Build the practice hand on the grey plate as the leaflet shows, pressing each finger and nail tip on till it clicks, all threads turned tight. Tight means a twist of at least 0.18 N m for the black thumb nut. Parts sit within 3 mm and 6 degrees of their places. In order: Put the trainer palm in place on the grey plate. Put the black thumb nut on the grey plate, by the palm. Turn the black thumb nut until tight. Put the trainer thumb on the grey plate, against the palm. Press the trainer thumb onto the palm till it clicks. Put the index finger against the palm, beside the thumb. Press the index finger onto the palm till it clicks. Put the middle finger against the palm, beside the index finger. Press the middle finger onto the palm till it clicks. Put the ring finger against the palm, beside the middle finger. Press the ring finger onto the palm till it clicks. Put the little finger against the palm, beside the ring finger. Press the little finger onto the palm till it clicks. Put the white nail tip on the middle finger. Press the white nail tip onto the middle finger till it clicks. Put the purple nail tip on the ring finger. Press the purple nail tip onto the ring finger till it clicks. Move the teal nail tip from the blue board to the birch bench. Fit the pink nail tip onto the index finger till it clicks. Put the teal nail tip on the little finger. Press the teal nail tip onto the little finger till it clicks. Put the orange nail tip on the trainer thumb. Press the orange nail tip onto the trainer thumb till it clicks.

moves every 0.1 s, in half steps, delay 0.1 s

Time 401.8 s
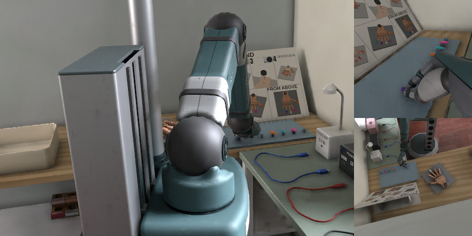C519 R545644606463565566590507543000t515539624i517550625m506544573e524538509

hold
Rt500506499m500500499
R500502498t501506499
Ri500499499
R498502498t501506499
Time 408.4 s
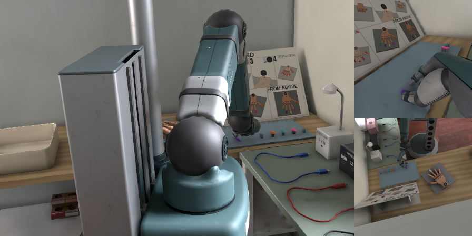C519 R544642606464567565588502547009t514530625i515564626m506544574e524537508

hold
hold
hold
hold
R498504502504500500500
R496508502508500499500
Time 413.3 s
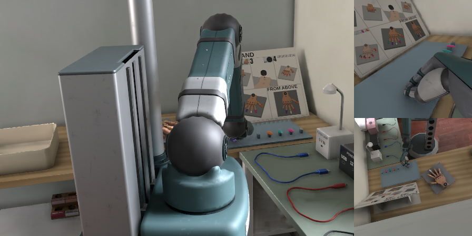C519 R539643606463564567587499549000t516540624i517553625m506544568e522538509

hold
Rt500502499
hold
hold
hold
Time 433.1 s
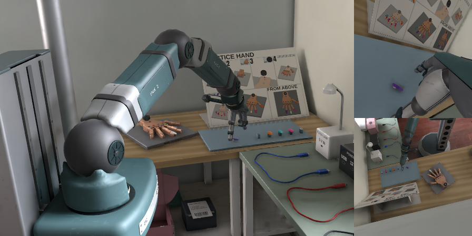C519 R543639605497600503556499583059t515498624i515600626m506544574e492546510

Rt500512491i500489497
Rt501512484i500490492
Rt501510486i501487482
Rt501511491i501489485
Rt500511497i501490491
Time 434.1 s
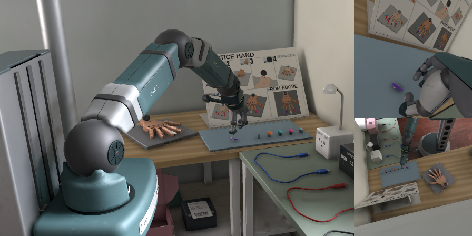C519 R543639605497600503556499583018t517523607i517568608m506544574e492546510

Rt500503500
Rt500501499i500499499
Rt500503499i500497499m500500498
Rt500500499i500499500m500500499
Rt500502499i500497499m500500498
Rt501501501i500502501m500500501
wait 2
R502500500500498498500t500501500i500499500
R502502502495484488500t500505500i500495500
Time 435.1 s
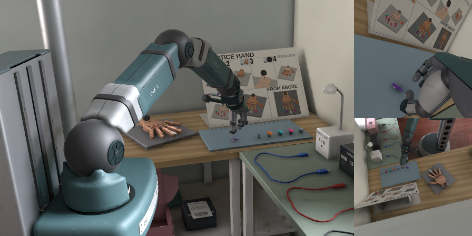C519 R543639605497600503556499583013t518527607i518567608m506543574e492546510

R503508506492474481500
R499514508493478487500t500504500i501495500
R497516506i501495500
R493514507t500501500i501495500
R492516505502500500500t500497500i500495500
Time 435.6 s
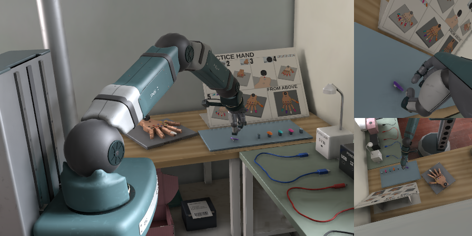C519 R544642607505600499544499590004t518533607i518559608m506543574e492549511

R492516505i500495500
R494514503i501495500
R494508503t500501499i500499499
R496506502500500500500t500503499i500499498m500500499
R498504500t500504500i500497500m500500501
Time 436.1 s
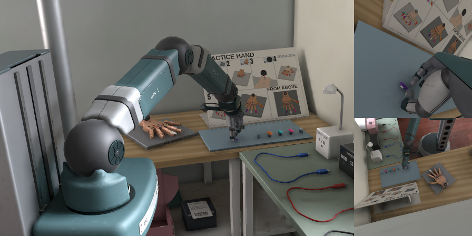C519 R542645608505600500544498590003t518531606i519554608m506543574e492551512

Rt500504500
Rt500504500m500500501
Rt500505500
Rt500504500
Rt500504500
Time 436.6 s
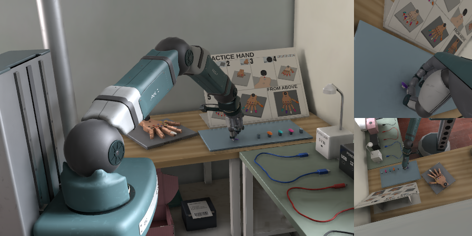C519 R542645608505600500544498590000t518537606i519551608m507543574e492551512

R500500500t500504500
R502502504t500505500i500500499
R505504506t500501499i500498498m500500499
R502504504m500500498
R500504500m500500497
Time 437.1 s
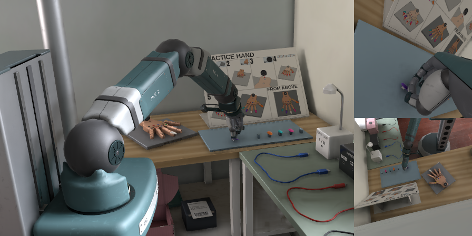C519 R542646609505600500544498590000t517540606i519551608m507543574e492552513

hold
R500504498m500500498
hold
R498502496
R498502496
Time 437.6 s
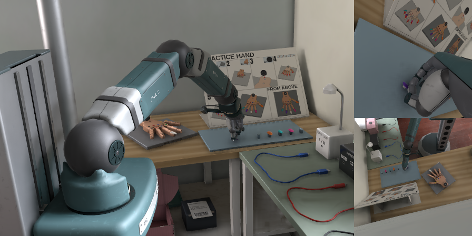C519 R542647608505600500544498590000t517539606i519551608m507544571e492552513

R498502496
Ri500497499
R500504496
hold
R500504498i500499500
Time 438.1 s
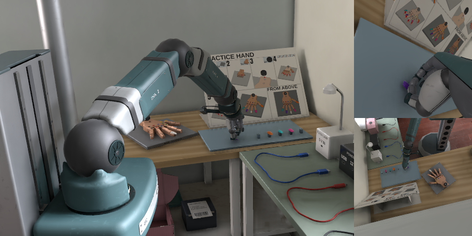C519 R542647607505600500544498590000t517539606i519550607m507543571e492552513

hold
hold
hold
hold
R500502498
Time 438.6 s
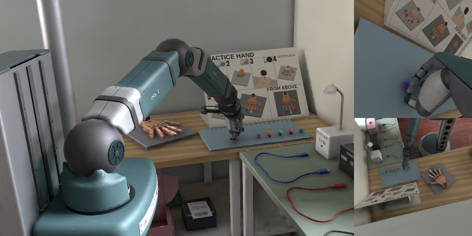C519 R542647608505600500544498590000t517539606i519550607m507543571e492552513

hold
R500500496
hold
hold
hold
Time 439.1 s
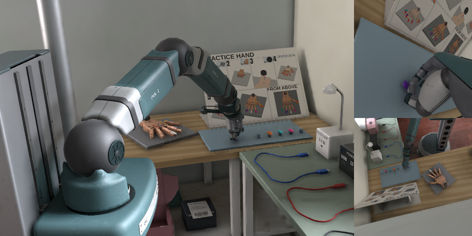C519 R542647607505600500544498590000t517539606i519550608m507543571e492551512

hold
hold
R500502500
hold
hold
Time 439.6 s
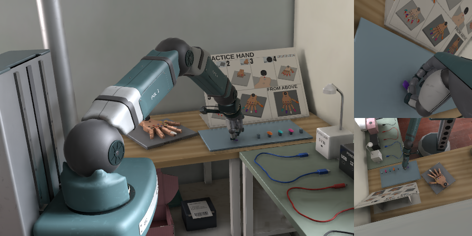C519 R542647607505600500544498590000t517539606i519550607m507543571e492551512

R500500498
R500496498
R500494500
R500492502
hold
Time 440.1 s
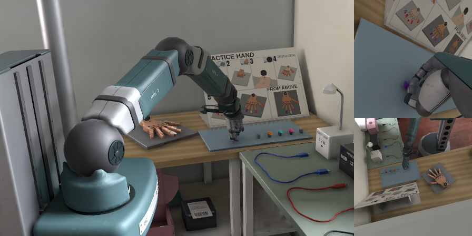C519 R542646607505600500544498590000t517539606i519550608m507543571e492551512

R500496500
hold
hold
R496500498505508506500i500499499
R494500499507514509500t501499500i500503500
R492498501t500494500i499509500m500500502
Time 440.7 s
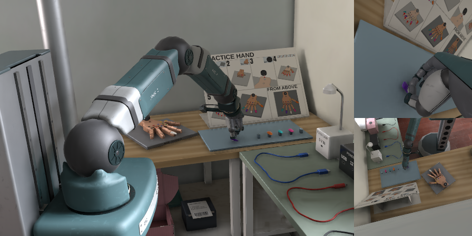C519 R541646607503600501547497588000t517539606i519551608m507543571e492550512

R494498503t500491501i498513500
R494500505t500491501i499511500m500500502
R494502503t500495500m499500502
R496504500
R498504500m500500501
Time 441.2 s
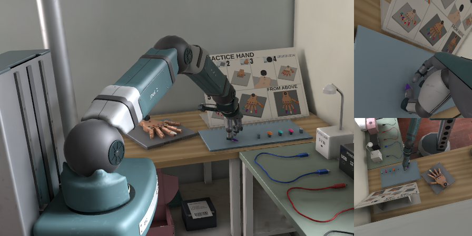C519 R539646608501600503549497587010t517529606i518564608m506543573e491550512

hold
Ri499500500
hold
hold
R500502500495488492500
R500506500491478487500
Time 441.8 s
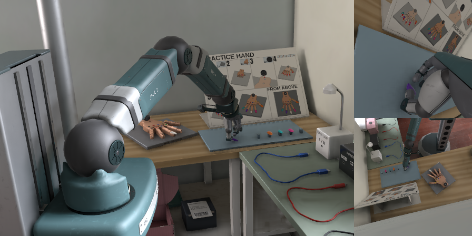C519 R539647608503600502546497589010t518529606i517565608m506543574e491550513

R500508500493482489500
R500508500
R500506498
hold
hold
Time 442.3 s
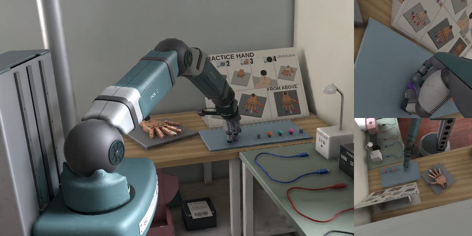C519 R540648608508600499539498592010t518529606i517565608m506543574e491552513

R500500500
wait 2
Rt500505500i501495500
hold
Ri501495500
Ri500495500
Ri500495500
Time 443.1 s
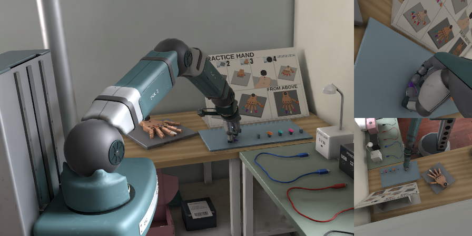C519 R540648608508600499539498592003t518533606i518559608m506543574e491552513

Rt500498499i500499499
Rt500499499m500500498
Rt500503499i500498499m500500497
Rt500503500m500500497
Rm500500497
